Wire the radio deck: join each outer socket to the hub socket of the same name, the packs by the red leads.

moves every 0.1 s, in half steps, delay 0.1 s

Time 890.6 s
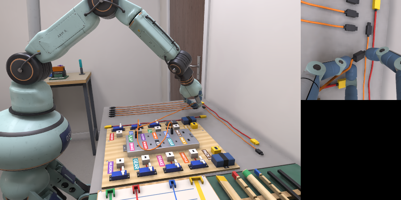C518 R551577474538583542592472473018t500493646i529517647m492505647e460471447

hold
hold
hold
R504500501
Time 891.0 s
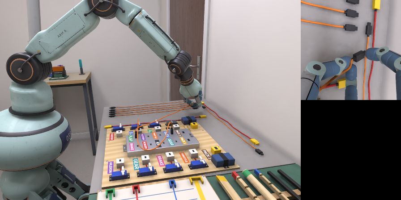C518 R551577474538583542592472473018t500493646i529517647m492505647e460471447

R505500504
hold
hold
hold
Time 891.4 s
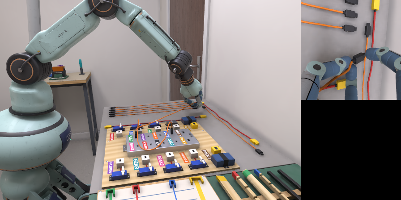C518 R551577475537583542592472473018t500493646i529517647m492505647e460471448

hold
R493500491500494500500
R485500483500490500500
R488500487500492500500
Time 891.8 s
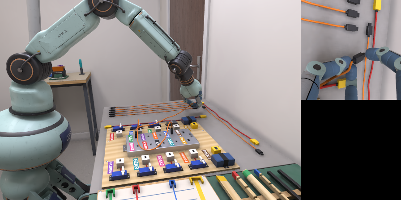C518 R550577473536583543593472475018t500493646i529517647m492505647e460471447

hold
hold
hold
Ri499499500
Ri489494500
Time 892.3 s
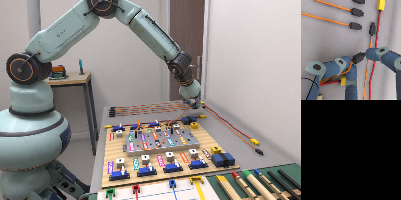C518 R549577472535583543593472478018t500493646i529517647m492505647e460471446

hold
hold
hold
hold
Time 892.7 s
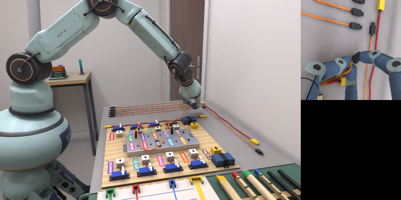C518 R549577472535583543593472478010t500493646i519511647m492505647e460471446

hold
hold
hold
hold
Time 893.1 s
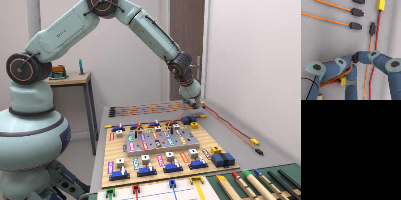C518 R549577472535583543593472478010t500493646i518511647m492506647e460471446

Ri495497500
hold
Ri495497500
Rt500502499i493496499
Rt500503498i492495497
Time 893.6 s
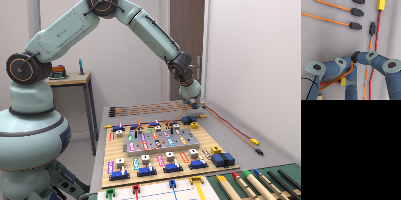C518 R549577472535583543593472478008t500493646i516509648m492505647e460471446

Rt500504498i490494496
Rt500505497i490493494
Rt500506497
Ri492493493
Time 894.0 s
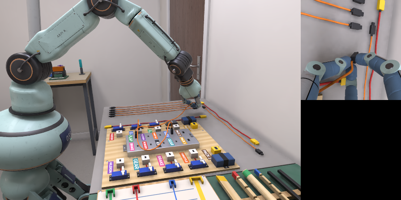C518 R549577472535583543593472478006t500493646i513508648m492506647e460471446

hold
hold
hold
R500500500499484502500
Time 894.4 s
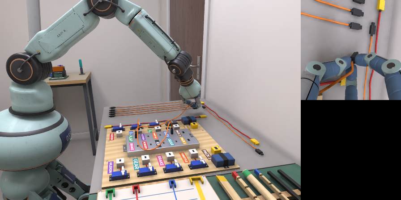C518 R549577472535583543593472478005t500494646i513508646m492506647e460471446

R503500499497466501500
R505500498499458502500
R505500498502456501500
R504500500503460499500
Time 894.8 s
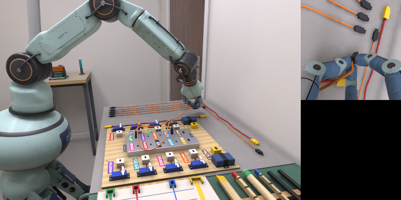C518 R549577472525584549596473497005t500494646i513508646m492506647e463475444

R503500499503466499500
R501500498502480501500
R500502500500492500500
hold
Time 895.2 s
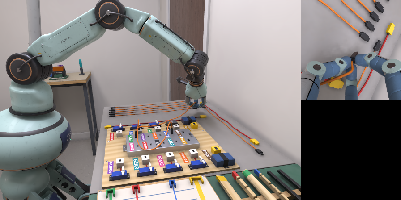C518 R549577472513583554594472520005t500494646i513508646m492506647e467482442

hold
Rt500501500i506503500
Ri510506499
hold
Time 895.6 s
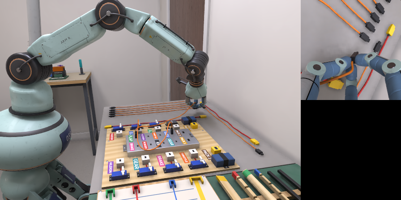C518 R549577472512583554594472521006t500493646i514509646m492506647e467482442

Ri507504500
Ri500500501
Ri497498502
Ri496497501
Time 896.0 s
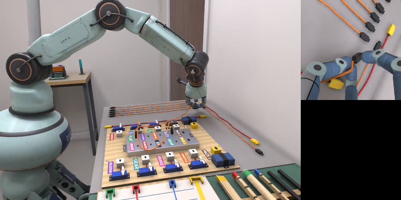C518 R549577472513583554594472521012t500494646i522514645m492506647e467482442

hold
hold
hold
hold
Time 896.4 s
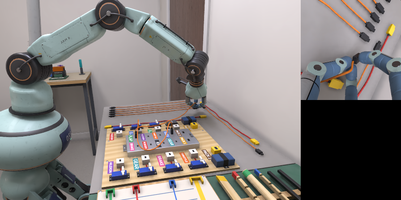C518 R549577472513583554594472521009t500494646i519511646m492506647e467482442

Ri491495501
hold
Ri492495500
Ri490494497
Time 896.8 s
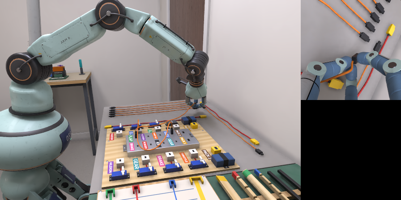C518 R549577472513583554594472521007t500493646i515509648m492506647e467482442

Rt500501499i487492495
Rt500502498i485491493
Rt500504497i484490491
Rt500507495i486491490
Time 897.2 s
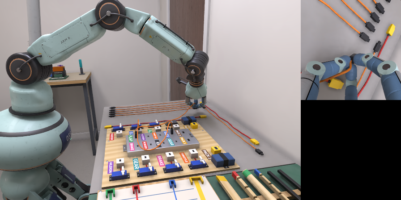C518 R549577472513583554594472521004t500491647i510506648m492506647e467482442

Rt500509495i489492492
hold
hold
hold
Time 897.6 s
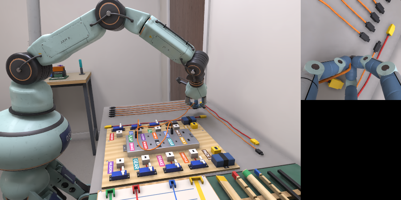C518 R549577472513583554594472521002t500492645i507506646m492506647e467482442

R497498501487512510500
R495496502475526520500
R492494503466534525500
R490494503462538526500
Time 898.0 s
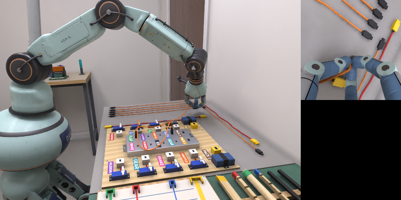C518 R549577472511588545597481514002t500492645i507506646m491506647e466480445

R490496504458542524500
R490496504458542520500
R492498503464536516500
R495498502470530511500
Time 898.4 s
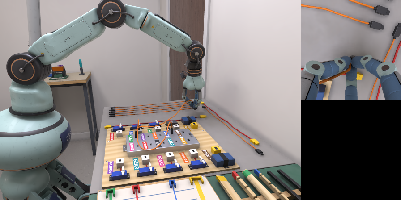C518 R546576472504599515599498488002t500492645i507506646m491506647e465480454

R497500501483518506500
hold
hold
hold
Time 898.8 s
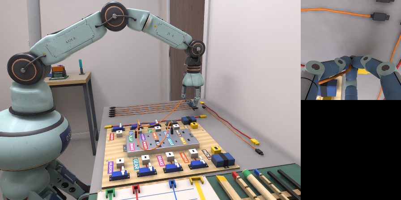C518 R545576471500600500596500474002t500492645i507506646m491506647e466482458

hold
R499514502
R500526500
R500522500
R500512500
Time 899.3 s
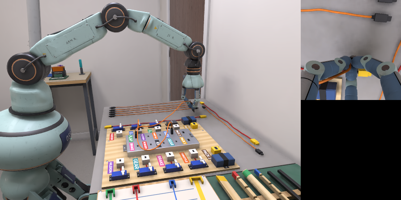C518 R545579471500600500596500474002t500492645i507506646m491506647e466484458

hold
R501504498
R502502494
R503500493
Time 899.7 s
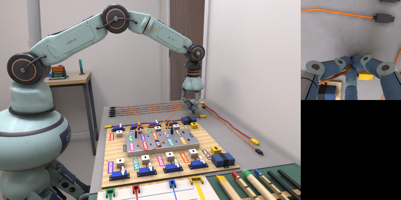C518 R545581471500600500596500474002t500492645i507506646m491506647e467484458

R503498493
R506498491
R506498491
R504500491
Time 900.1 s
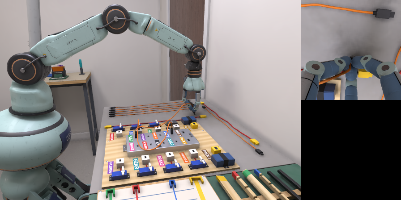C518 R546580470500600500596500474002t500492645i507506646m491506647e467485457

R504500491
R505502493
R502502494
R501502496
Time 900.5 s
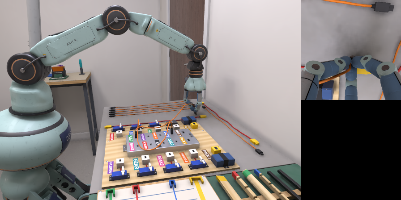C518 R547580468500600500596500474002t500492645i507506646m491506647e468486456

hold
R501500498
hold
hold
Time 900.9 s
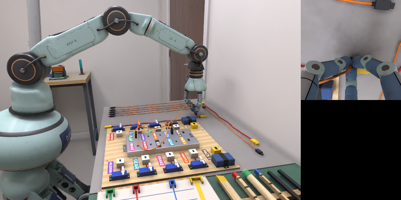C518 R547581467500600500596500474002t500492645i507506646m491506647e468486456

hold
R493498512
R488498525
R488502525
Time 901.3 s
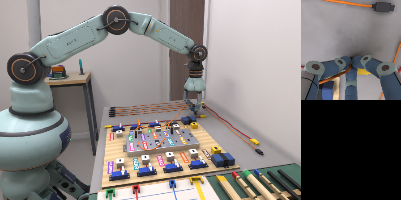C518 R547580469500600500596500474002t500492645i507506646m491506647e468486457

R491506516
R495504507
hold
hold
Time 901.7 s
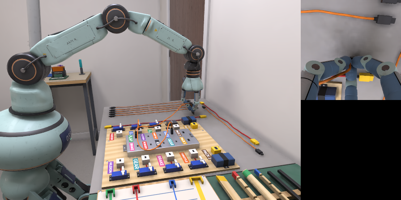C518 R545581472500600500596500474002t500492645i507506646m491506647e467484458

hold
R500502500
hold
R500504500
hold
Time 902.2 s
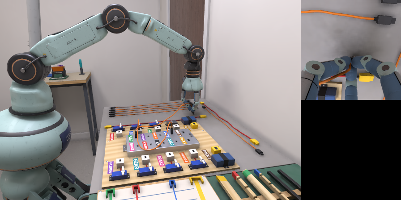C518 R545581472500600500596500474002t500492645i507506646m491506647e467484458

Rt500502500i505499501m500499499
R500502500t500503501i508499502m500498499
Rt500505500i510498501m500498498
R502504501t500506499i509497501m500499499
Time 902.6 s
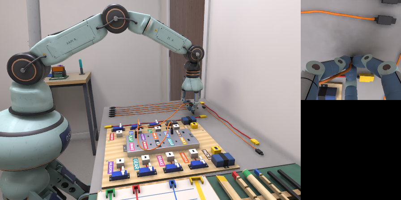C518 R545581472500600500596500474004t500492646i510507647m491505647e467484458

Rt500506498i504497500m500499500
R503506497t500504497i497499499
R505504493t500502496i489501498m501499500
R503502493t500500496i482502496
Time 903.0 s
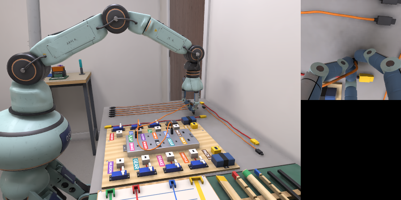C518 R545581472500600500596500474006t500496646i518504648m490506647e467484458

R503502493t500498497i479504495
R504504491t500496499i478505494m504499499
R504504491t500495503i478504493m510498497
R505502493t500496505i485500493m518497493
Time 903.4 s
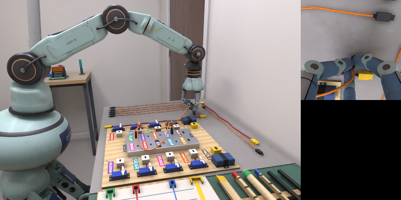C518 R546581471500600501596500474006t500494642i506509647m484506649e467485458

R504502495
Rt500505500i514494503m504500498
Rt500509499
R503504499t500512497
